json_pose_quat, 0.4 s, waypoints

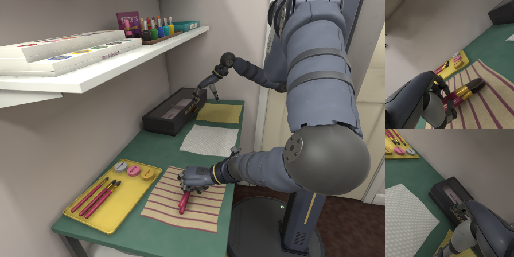R 384 -192 614, 0 0 -100, 99 16 0, 96, tips 15 -12 123, 21 106 124, 4 106 125, -13 107 122, -28 104 102. L 353 294 492, 37 -1 -93, -93 3 -37, 4, tips 17 -33 106, 18 -58 107, 7 -44 65, -10 -42 57, -22 -41 52. Base. Camera 184 770 1021, 24 -83 -50, -97 -25 -6
{"right": {"position": [0.384, -0.192, 0.614], "rotation": [0.001, 0.646, 0.763, 0.001], "gripper": 0.096, "thumb": [0.015, -0.012, 0.123], "index": [0.021, 0.106, 0.124], "middle": [0.004, 0.106, 0.125], "ring": [-0.013, 0.107, 0.122], "little": [-0.028, 0.104, 0.102]}, "left": {"position": [0.353, 0.294, 0.492], "rotation": [0.130, -0.682, 0.707, -0.136], "gripper": 0.004, "thumb": [0.017, -0.033, 0.106], "index": [0.018, -0.058, 0.107], "middle": [0.007, -0.044, 0.065], "ring": [-0.010, -0.042, 0.057], "little": [-0.022, -0.041, 0.052]}, "base": [0.000, 0.000, 0.000]}

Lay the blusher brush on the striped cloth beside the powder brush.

{"right": {"position": [0.384, -0.193, 0.613]}, "left": {"position": [0.349, 0.292, 0.491], "rotation": [0.129, -0.683, 0.706, -0.136], "gripper": 0.001, "thumb": [0.018, -0.035, 0.105], "index": [0.019, -0.055, 0.105], "ring": [-0.010, -0.041, 0.058], "little": [-0.021, -0.041, 0.052]}, "base": [0.000, 0.000, -0.001]}
